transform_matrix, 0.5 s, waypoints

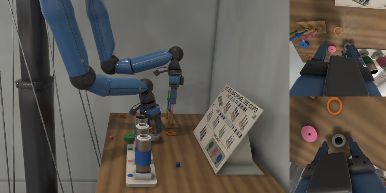R 387 159 62, 18 23 -96, 79 -61 0, 68. L 466 251 187, 0 0 -100, 10 -100 0, 64. Base. Camera 558 -1164 586, -16 95 -27, 98 17 3
right matrix: 0.580 0.794 0.181 0.387 0.759 -0.608 0.234 0.159 0.296 0.002 -0.955 0.062; gripper: 0.068
left matrix: 0.995 0.095 0.004 0.466 0.095 -0.995 0.003 0.251 0.005 -0.003 -1.000 0.187; gripper: 0.064
base: 0.000 0.000 0.000

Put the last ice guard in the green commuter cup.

right matrix: 0.580 0.794 0.183 0.394 0.759 -0.608 0.232 0.163 0.295 0.004 -0.955 0.039
left matrix: 0.995 0.095 0.004 0.467 0.095 -0.995 0.003 0.252 0.004 -0.002 -1.000 0.187
